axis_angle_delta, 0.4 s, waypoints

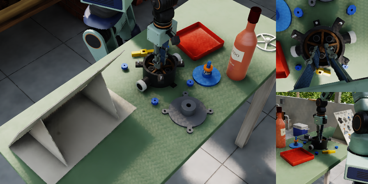R 337 -330 76, 0 -1 -100, -39 -92 1, 18. Camera 590 -1219 992, -23 60 -77, 93 36 0

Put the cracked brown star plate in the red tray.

position: 0.0 0.0 0.6; rotation: -0.52 -0.75 -0.41 0.3; gripper: 1.1
